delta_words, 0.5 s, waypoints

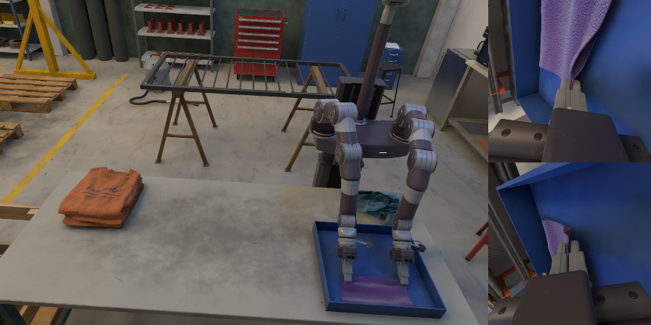R 458 1096 774, -3 67 -74, 3 74 67, 6. L 682 1101 771, -3 67 -74, 4 74 67, 3. Base. Camera 1952, 3 58 81, 100 -5 0

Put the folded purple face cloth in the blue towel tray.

R down 9 away 6 tipaway 0 close 6 L down 8 away 6 open 3
